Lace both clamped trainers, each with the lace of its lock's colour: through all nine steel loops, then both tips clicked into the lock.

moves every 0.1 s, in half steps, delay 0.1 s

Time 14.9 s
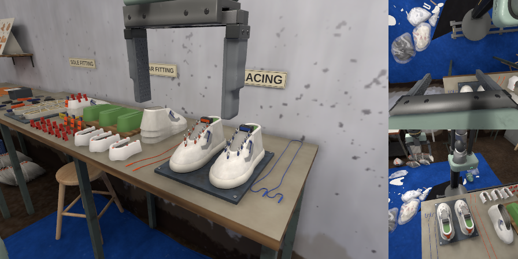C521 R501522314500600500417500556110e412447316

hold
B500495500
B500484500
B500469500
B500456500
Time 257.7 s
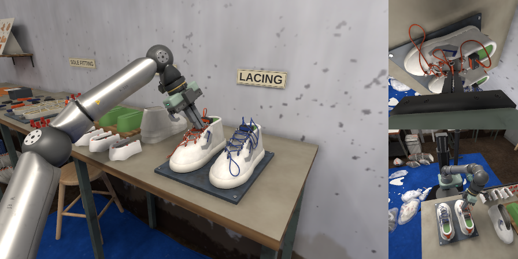C521 R509568420550587499565464567004e418564375

R494504509503490503500
R495504511507480506500
R497502512508474508500
R498502510510472511500
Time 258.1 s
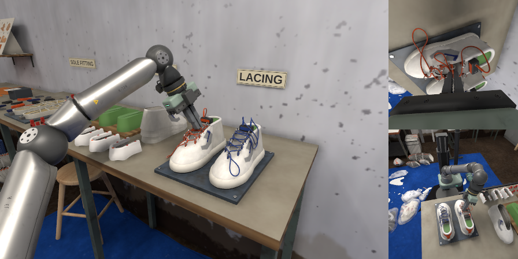C521 R508569422546588507559464572004e417562374

R496502507508480508500
R497502503505490505510
R500502502501496502509e503502503
R500500500
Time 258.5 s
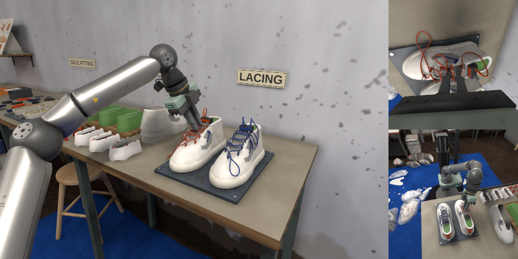C521 R507569424540590517552463577013e416558371

hold
hold
R499488496
R496478493
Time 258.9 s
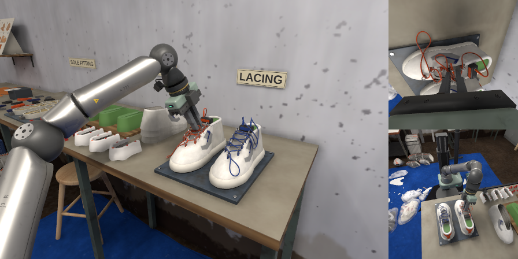C521 R507569424540590516552463577013e416558371

R483478502501498502500
R470486513503498505500
R474494514503498505500
R485502511
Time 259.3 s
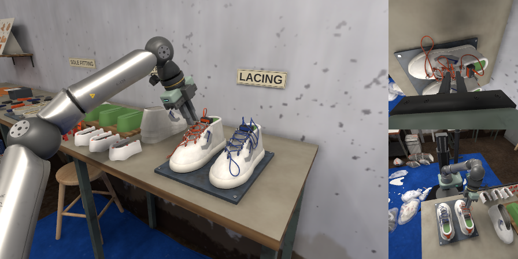C521 R503565425538591518552463577013e416556369

hold
hold
hold
hold
R494510507491506487500
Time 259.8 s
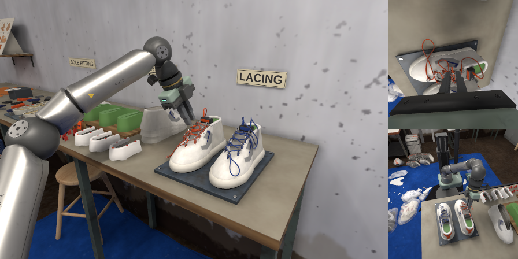C521 R502565426537591519552463577013e415556369

R490518514485510478500
R493528519489506485500
R506530510497504495500e494528515
R507522506
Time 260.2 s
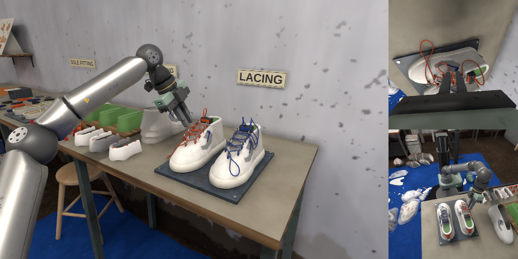C521 R501569428547588511551463578013e412561372

R501512504
hold
hold
R500500500500498500488
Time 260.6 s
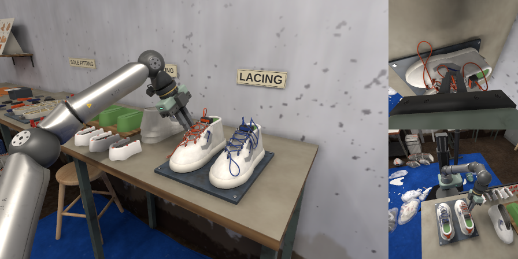C521 R502572429547588510552463577013e412564374

hold
R500500500500500500500
hold
hold
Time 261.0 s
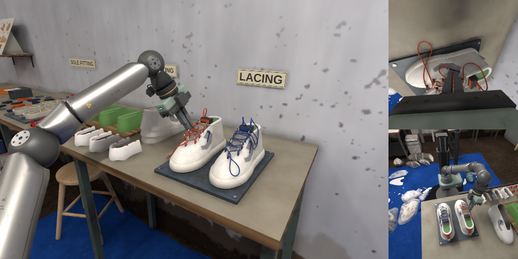C521 R501572429547588510552463577004e411564374

hold
R489500510
R472498520501498502500
R444482536514490520500
R420460549526482537500e514446468
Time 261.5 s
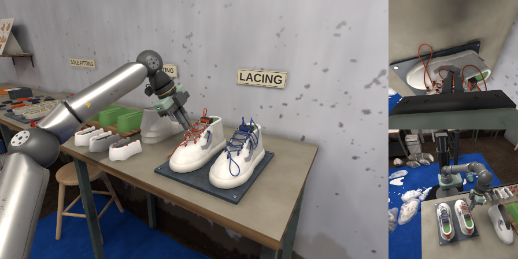C521 R499572431546588511552464578004e411564373

R406444555529480534500e510448467
R391442566529482526500e495462470
R377438575527484517500e487474476
R371440582526486512500e488480483
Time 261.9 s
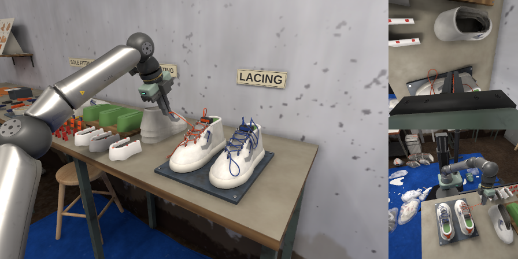C521 R478561443523592533550460577004e412554367

R369444583526486511500e491486487
R373446580526486511500e498492493
R378450577529484509500e491494494
R393458567531484510500e480496491
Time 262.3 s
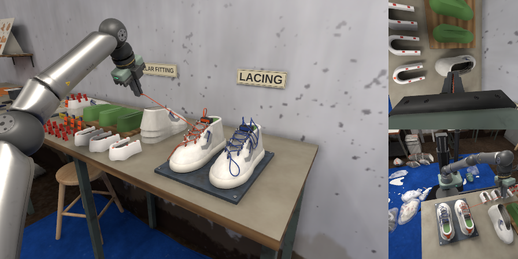C521 R451549460511585551546450573004e411551364

R418470550528484511500
R449482533520484509500
R492498506504476493500
R533512481490468475500
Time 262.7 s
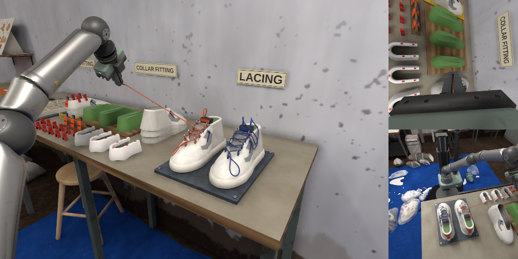C521 R434542471499575567542440568004e407550362

R573528460477466468500
R596542443469466468500e546504515
R613552435462466468500e551510519
R616560431459466467500e553514521
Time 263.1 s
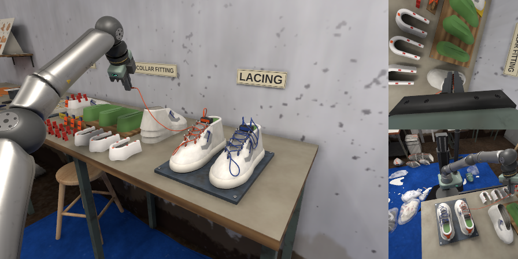C521 R447548463501584555510445583004e414549364

R611564434457466467500e542520523
R596570443458466469500e523526522
R579584453467472474500e486534523
R563596462476478480500e459540523
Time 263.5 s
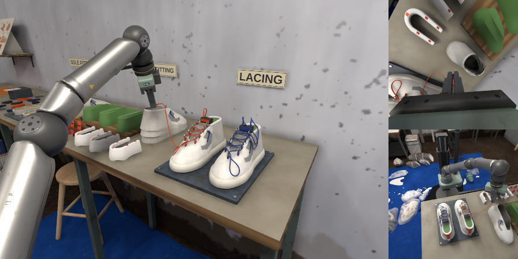C521 R471562449511595529476475594004e422553368

R549606469480480481500e448546527
R542608471481480483500
R514588466483476492500
R487562454485472501500
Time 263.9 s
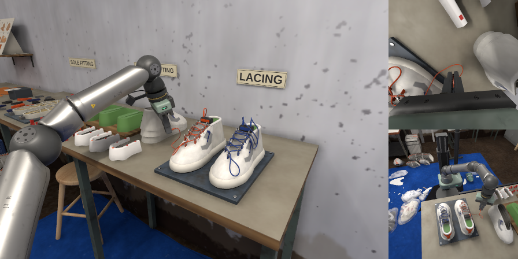C521 R483584442521596516458494591004e412563373

R454542427488468507500e430492475
R436530406488466514500e420478458
R443518420491476510500e436478460
R463512450495490505500e457488473
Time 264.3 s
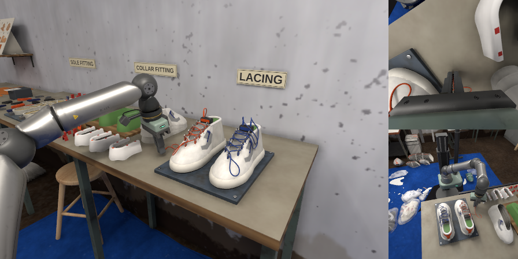C521 R475595427513598511438499578004e397561368

R475508477
R485502492498500500510
R494502499500500500509
hold
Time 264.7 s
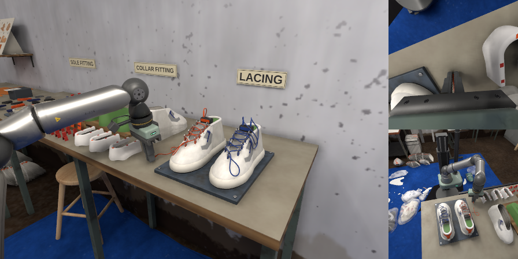C521 R469597420511599509434500575014e390560364

hold
R500496502
R500484500
R503472503
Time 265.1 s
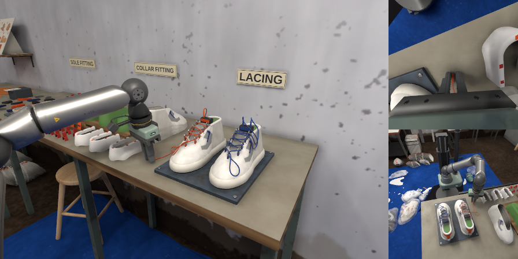C521 R468597420511599510434500575013e390560363

R524470520505500495500
R540478537509500490500e531504518
R530490528e521508515
R512498511e507504506
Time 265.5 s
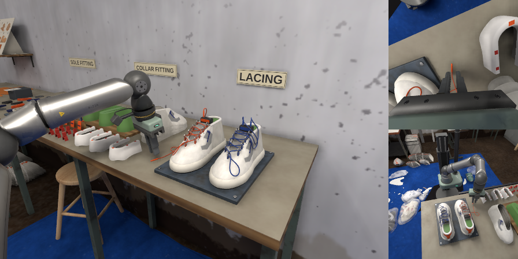C521 R473591424514598513434500575013e395558365

hold
hold
hold
hold
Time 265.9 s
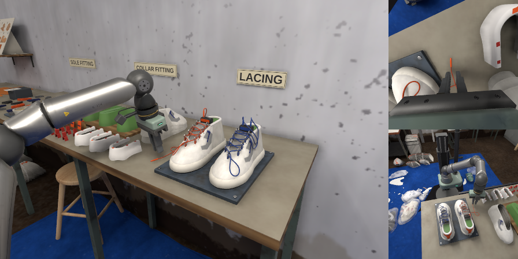C521 R475591425515598514434500575013e396559366

hold
Re503472478
Re510446459
Re517438455
Re526424443
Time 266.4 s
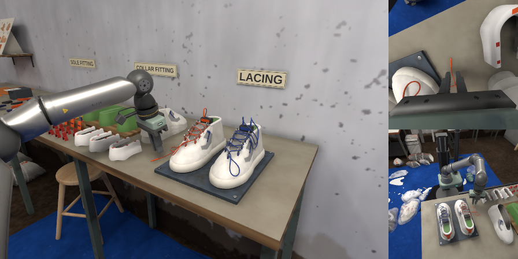C521 R475590425515598514434500575013e397555363

Re529436447
Re531450456
Re544438445
Re542450453
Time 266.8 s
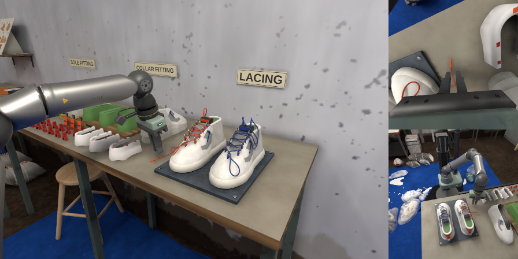C521 R474591426515598513434500575013e403542353

R498502501e538464464
Re541468465
Re543472467
Re538478472
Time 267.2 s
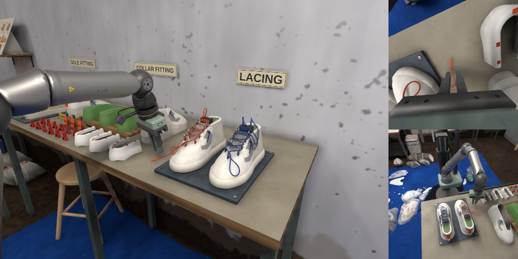C521 R475591425515598513434500575013e412532344

hold
hold
hold
R499512494500508498500
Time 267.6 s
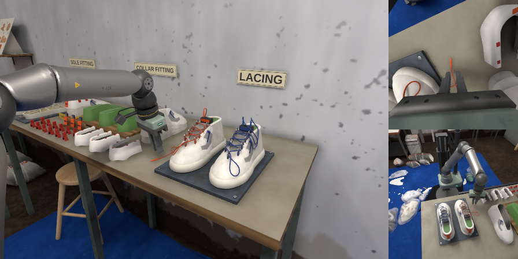C521 R475591425515598514434500575013e417530341

R498526489500516498500
R500528492500512500500
R500524498
R500516500
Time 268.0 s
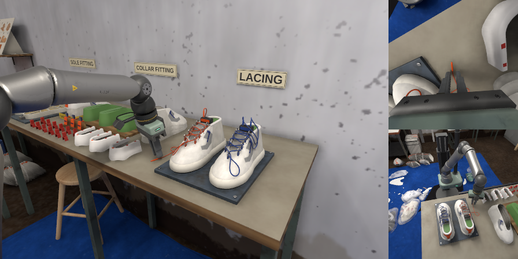C521 R475595424517598513440500580013e416530341

R500510500
hold
hold
R500500500500500500487
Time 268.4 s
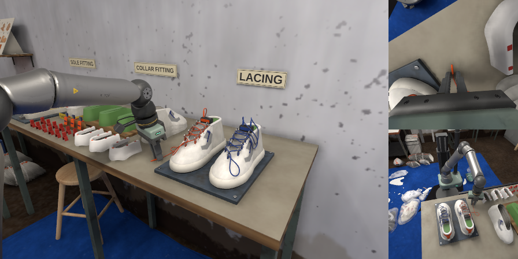C521 R475597424517598513440500580013e416530341

hold
hold
hold
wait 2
R500474500
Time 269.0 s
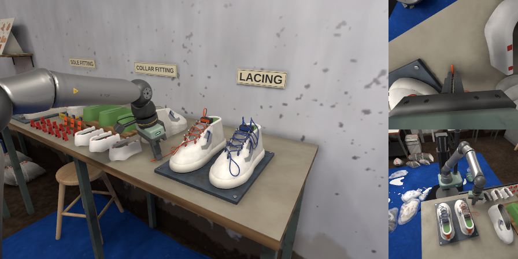C521 R475597424517598513440500580004e416530341

R502448500500494498500
R511434507504466491500
R522430518509436482500
R538432530510420476500
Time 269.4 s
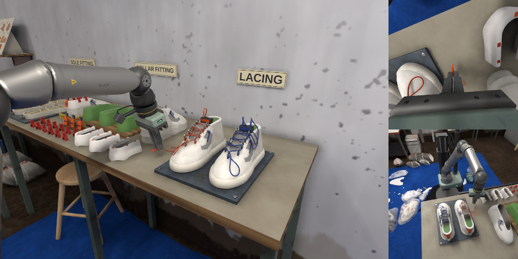C521 R476586425519597518427502568004e417528338

R553438538511414472500
R560446539511412472500
R560450533511412474500
R551458519508412475500e547498495
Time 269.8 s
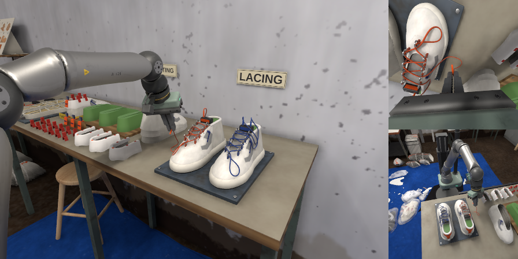C521 R488573433519590539402517510004e427525334

R538464503508412477500e543498492
R529470493503410480500
R525474483496410481500
R524480477495410480500
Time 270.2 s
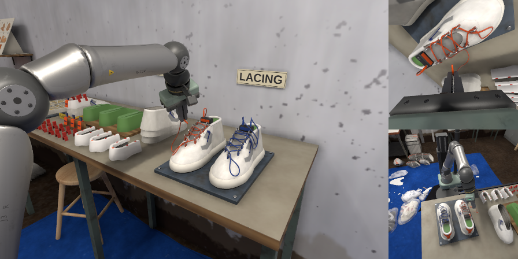C521 R496565433503587550421532448004e437525333

R528486476494412484500
R538498478496422493500
R542512481499438504500
R530518489501464506500
